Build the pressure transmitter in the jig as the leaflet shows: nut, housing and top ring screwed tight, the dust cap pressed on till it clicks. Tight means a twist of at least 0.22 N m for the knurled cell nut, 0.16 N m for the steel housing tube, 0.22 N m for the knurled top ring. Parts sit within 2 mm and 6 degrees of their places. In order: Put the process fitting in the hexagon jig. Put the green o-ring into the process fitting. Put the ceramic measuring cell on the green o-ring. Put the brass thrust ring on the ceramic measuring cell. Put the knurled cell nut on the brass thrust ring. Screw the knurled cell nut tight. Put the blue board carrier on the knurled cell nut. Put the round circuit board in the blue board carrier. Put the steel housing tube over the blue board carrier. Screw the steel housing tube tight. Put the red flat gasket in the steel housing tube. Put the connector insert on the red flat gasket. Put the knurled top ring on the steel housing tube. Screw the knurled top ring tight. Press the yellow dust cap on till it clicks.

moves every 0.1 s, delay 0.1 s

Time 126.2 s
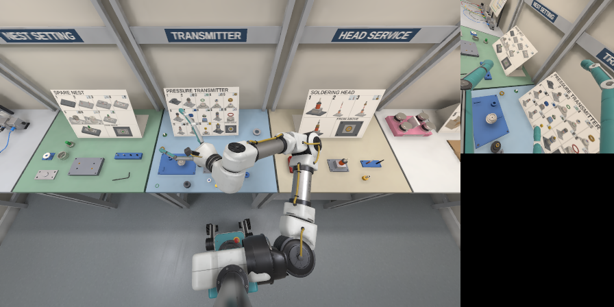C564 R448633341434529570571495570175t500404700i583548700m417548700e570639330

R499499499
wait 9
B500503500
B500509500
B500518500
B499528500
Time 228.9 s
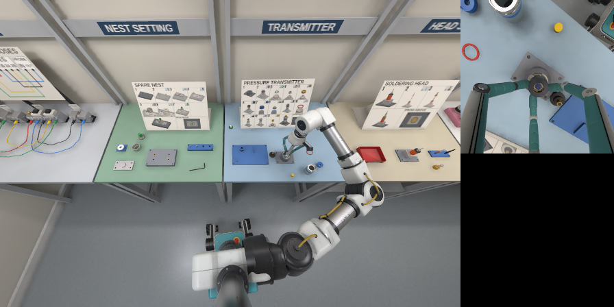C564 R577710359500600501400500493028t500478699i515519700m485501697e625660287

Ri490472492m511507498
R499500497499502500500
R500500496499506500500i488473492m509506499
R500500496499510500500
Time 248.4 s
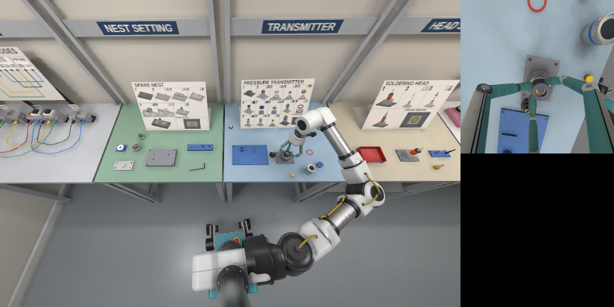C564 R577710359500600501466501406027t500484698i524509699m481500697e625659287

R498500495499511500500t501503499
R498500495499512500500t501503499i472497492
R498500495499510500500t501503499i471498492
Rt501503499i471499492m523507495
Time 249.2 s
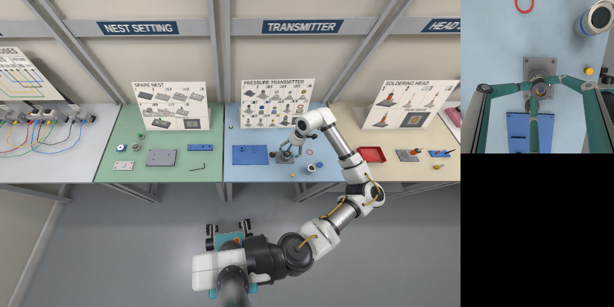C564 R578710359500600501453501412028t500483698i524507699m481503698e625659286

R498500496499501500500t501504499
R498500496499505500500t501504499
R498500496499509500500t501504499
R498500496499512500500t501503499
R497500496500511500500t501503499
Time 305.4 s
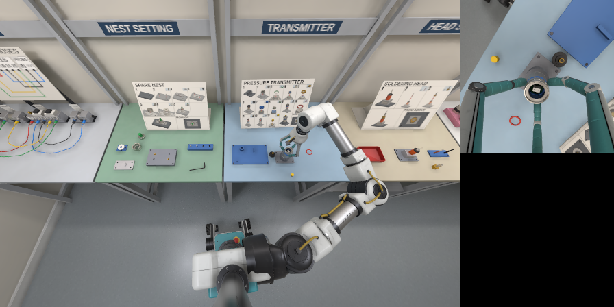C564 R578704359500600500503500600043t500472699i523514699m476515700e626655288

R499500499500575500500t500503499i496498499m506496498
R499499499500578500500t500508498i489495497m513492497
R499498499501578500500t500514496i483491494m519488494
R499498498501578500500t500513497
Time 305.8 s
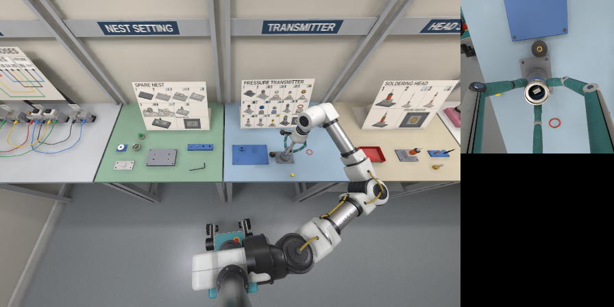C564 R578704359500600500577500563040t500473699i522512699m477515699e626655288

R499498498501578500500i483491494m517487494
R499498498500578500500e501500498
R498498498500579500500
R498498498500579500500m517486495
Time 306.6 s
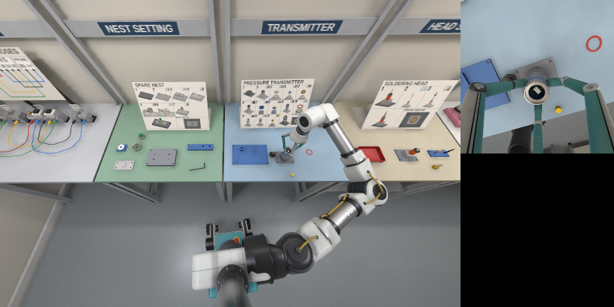C564 R578704359500600500548500412040t500473699i522512699m477515699e625656288

R498498499500579500500i483493495m516486494
R498498499500578499500
R498499499500578499500
R498499499500578500500
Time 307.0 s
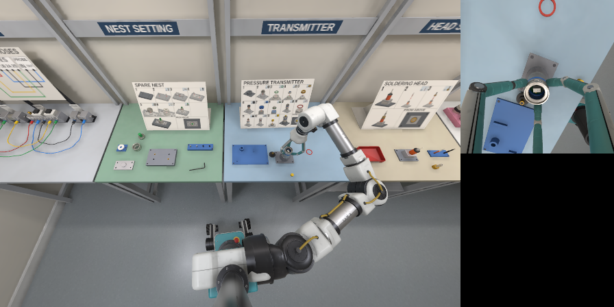C564 R578704359500600500462500407040t500473699i522512699m477515699e625656288

R498498499501578500500
R499498499501579500500
R499499499500579500500e500499500
R499499499500579500500
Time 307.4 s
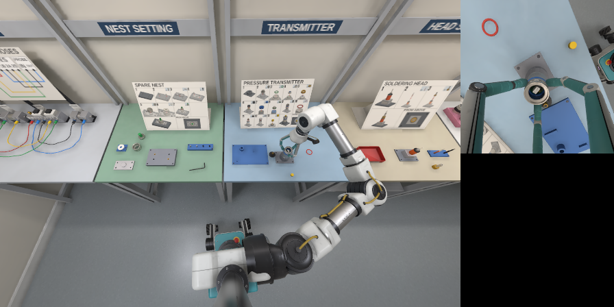C564 R578704359500600500404500471040t500473699i522512699m477514699e625656288

R499498499500578500500
R499498499500578500500
R499498500500574500500
R499498499500554500500
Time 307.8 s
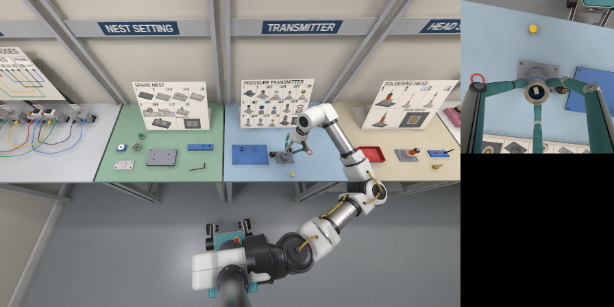C564 R578704359500600500416500554040t500473699i522512699m477514699e625656288

R499498499500531500500
hold
hold
hold
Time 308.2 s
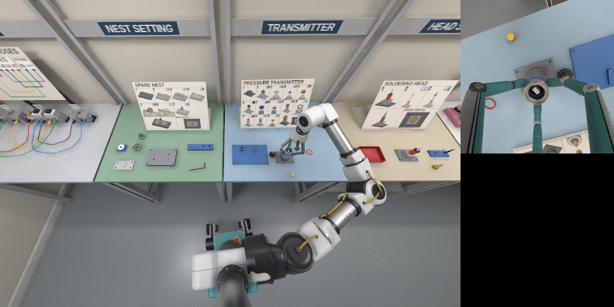C564 R578704359500600500433500574040t500473699i522512699m477514699e625657288

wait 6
R499497499501499500500t500506498i492496498m509493497
R499497499501498500500t500499500i500500501m500500501
R499497499500494500500i501501500m499501500
R499498499500488500500t500499500i501501500m499501500
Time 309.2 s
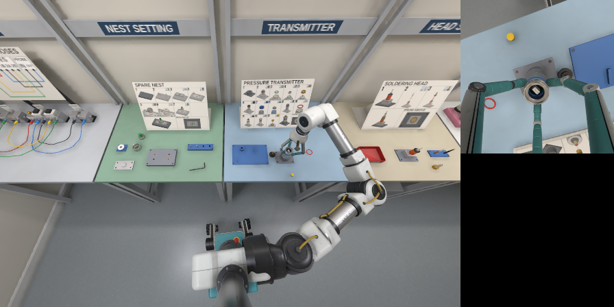C564 R578704359500600500432500574043t500472699i523513700m475515700e625657288

R499498499500468500500t500498500i501501499m498501499
R499498499500448500500t500498500i502501500
R499498499500433500500t500495500i505503500m496502500e501497499
R499498499500426500500t500496500i505503500
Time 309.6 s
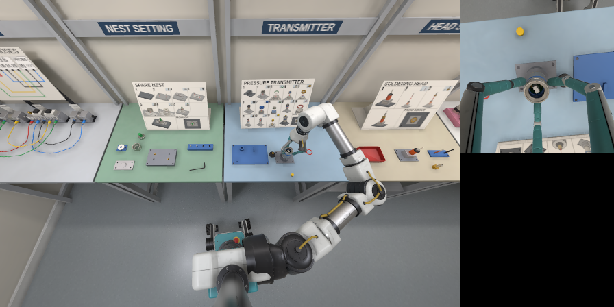C564 R578704359500600500410500543048t500469699i525514699m474516699e625656288

R499498499500424500500m497501500
R499498498500423500500
R499498498500423500500
R498498498500423500500
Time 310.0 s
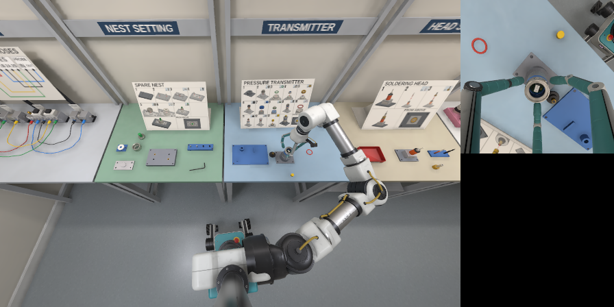C564 R578704359500600500405500470056t500466699i529517699m470517699e626656288

R499498499500423500500
R499499499500423500500
R499499499500423500500e502497497
R499499499500423500500
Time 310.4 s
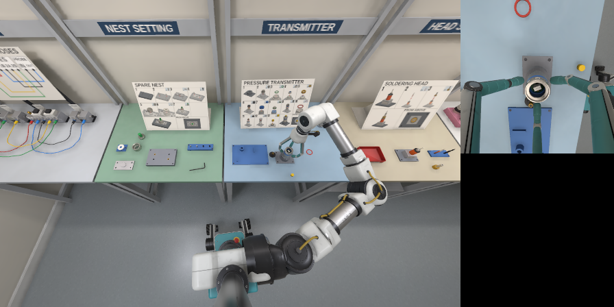C564 R578704359500600499471499404056t500466699i530517699m470517699e625656288

R499498499501422500500
R499498499500422500500
R499498499500423500500
R499498499500427500500
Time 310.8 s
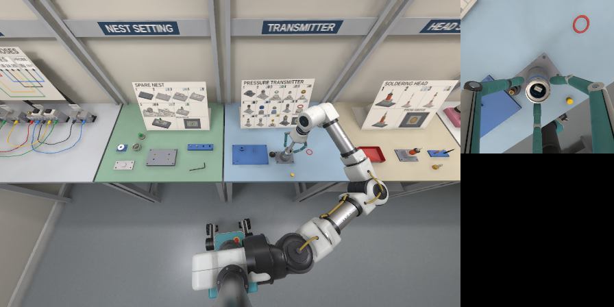C564 R578704359500600500555500417056t500466699i530517699m470517699e625655288

R499499499500447500500
R499499498500470500500
hold
hold
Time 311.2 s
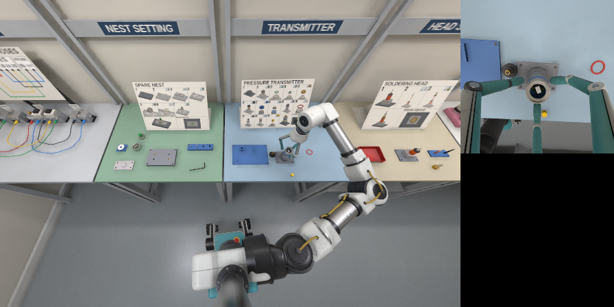C564 R578704359500600500591499459056t500466699i530517699m470517699e626655288

hold
hold
R499498499500501500500t500504500i496498500m504498500
R499498500500503501500
R499499500501508501500i496498500m504498500
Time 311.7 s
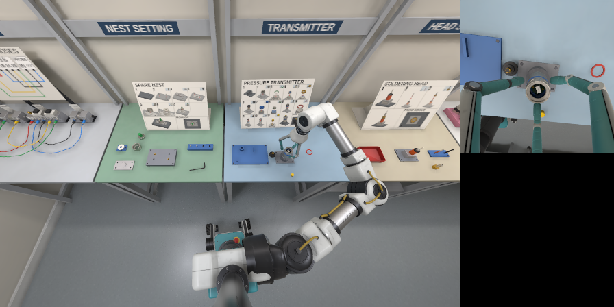C564 R578704359500600500592499460054t500466699i529517699m471517699e626655288

R499499499501515500500t500504500i496498500m504498500
R499499499500533500500i496498500m504498500
R499499499500551500500t500504500i496498500m500499500
R498500499500565500500t500503501i500501500m499500500
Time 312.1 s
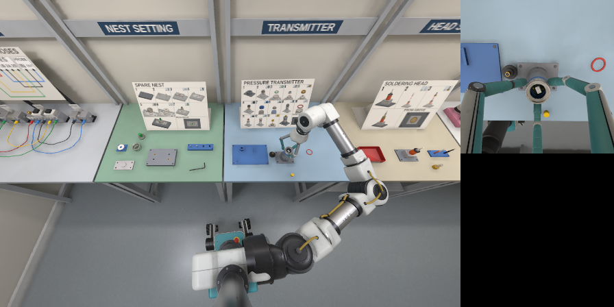C564 R578704359500600500580500440044t500472699i525514700m475515700e626656288

R498500499500571500500t500504501e500499500
R498499498500573500500t500501500i496498499m503498499
R499498498500572500500t500505498i488493497m510494498
R499499498500559500500t500510496i480490494m516491495
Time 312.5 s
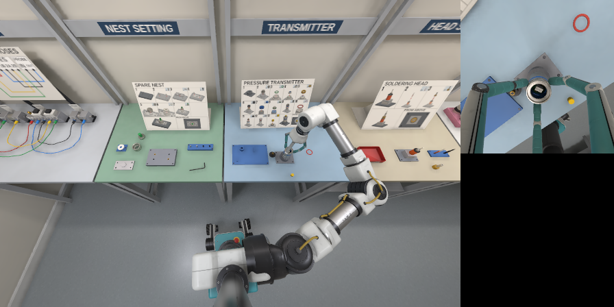C564 R578704359500600500514500401043t500474700i526513700m476514699e626655288

R499499499500544500500t500513496i478491494m517490495
R499498499500532500500m517491495
R499498499500527500500i479492494
R499498499500526500500t500511497
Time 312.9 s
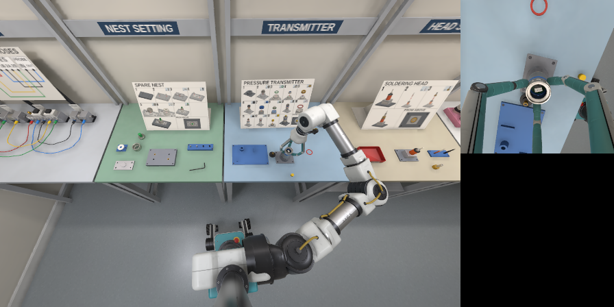C564 R578704359500600500464500407040t500475699i525512699m477513699e626656288

R498498499500525500500i479493494
R498498499500525500500
R498498499500524500500
R498498498500524500500
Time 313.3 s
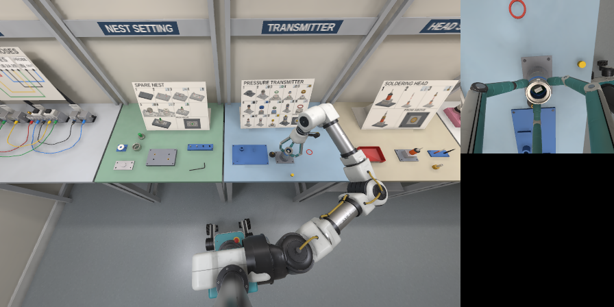C564 R578704359500600500439500421040t500475698i525513699m477513699e625656288

R498498498500524500500
R498498498500525500500m518493495
R499498499500525500500
R498498499500525500500
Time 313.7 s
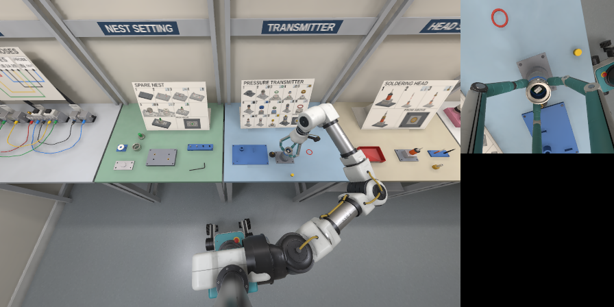C564 R578704359500600500422500438040t500475698i525513699m477513699e625656288

R498498499500525500500
R498498499500524500500e500498500
R499498498500524500500
R499498498500524500500
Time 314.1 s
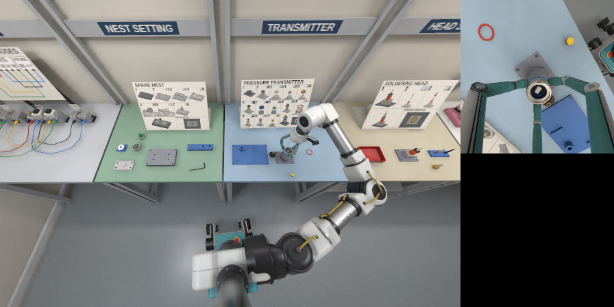C564 R577704359500600500406500465040t500476698i525513699m477513699e625656288

R499498498500525500500
R498498499500525500500
R498498499500525500500
R498498499500526500500i479494494
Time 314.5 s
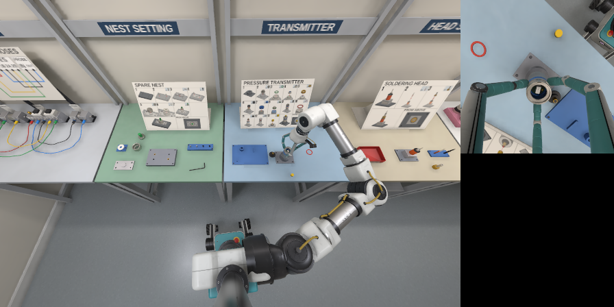C564 R578704359500600500400500493040t500476698i525513699m477513699e625656288

R498498499500527500500
R498498499500527500500
R499498499500528500500
R499498499500528500500
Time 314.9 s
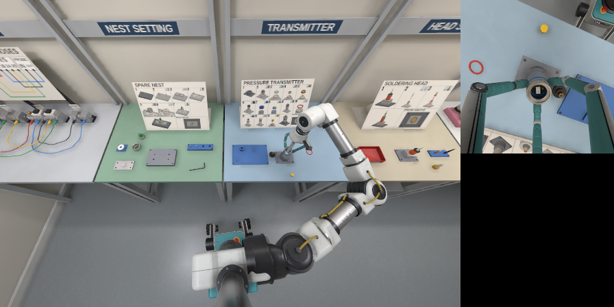C564 R577704359500600500402500519040t500476698i525513699m477514699e625656288

R499498499500528500500
R498498499500528501500
R498498499500527501500i477496494
R498498499500523500500
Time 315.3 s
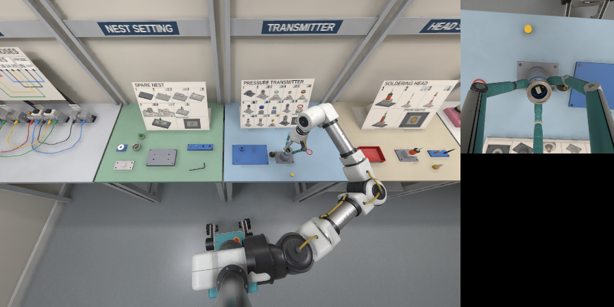C564 R578704359500600500414500552040t500476698i526512699m478516699e625657288

R499498499500492500500i475498494m516489495
hold
hold
hold
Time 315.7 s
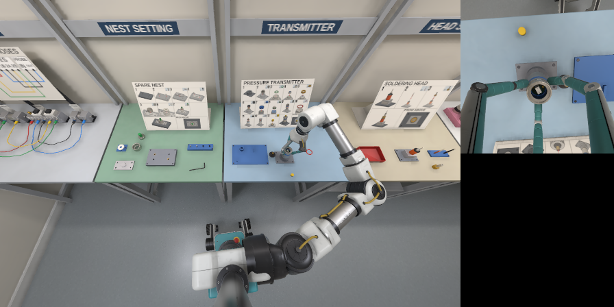C564 R578704359500600500414500551040t500476698i524514700m477514699e625657288

hold
R499499499500505500500
R499499499500510500500t501509498m519491494
R499499499500514500500
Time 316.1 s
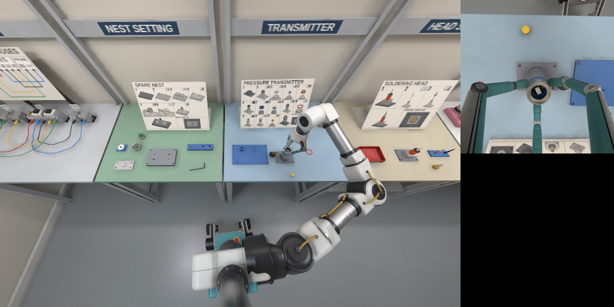C564 R578704359500600500414500551040t500476698i524514700m476514699e625657288

R498498499500515500500
R498498499500511500500
hold
hold
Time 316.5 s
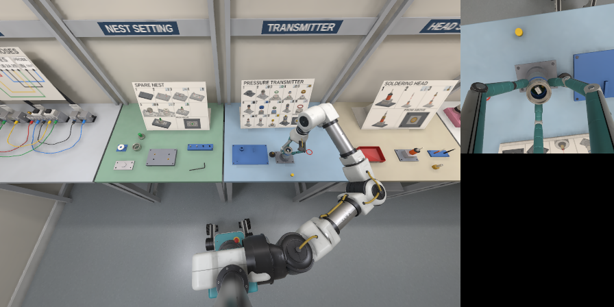C564 R578704359500600500422500562040t500475698i524515700m478516699e625657288

Rt501510497i478494493m516487494
hold
hold
R499498499500506499500
R499498498500511499500
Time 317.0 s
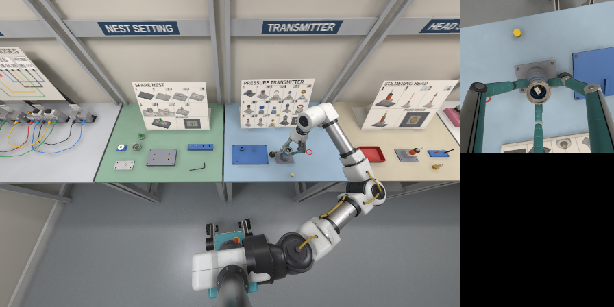C564 R578704359500600500423500564040t500475698i523514699m478516699e625657289

R499498499501510500500i478495494m516486494
hold
R500498499500503500500i478497494m514484494
R499498499500502500500
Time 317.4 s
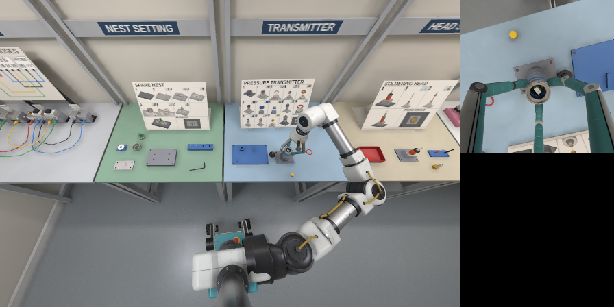C564 R578704359500600500429500570040t500475698i523513699m478517699e625657288

hold
Rm514483494
hold
R499498499500503500500m513482494
R499498499500506500500
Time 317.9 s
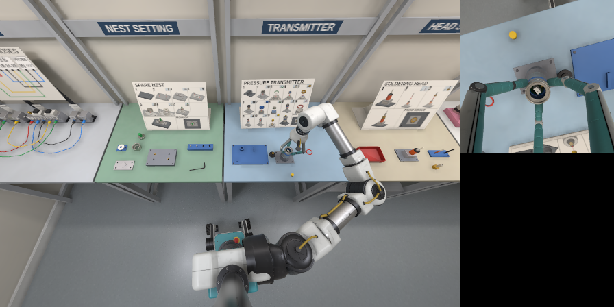C564 R578704359500600500429500571040t500474698i523513699m478516699e625657288

R499498499500507500500
hold
hold
Rt501512498i479498495m513481494
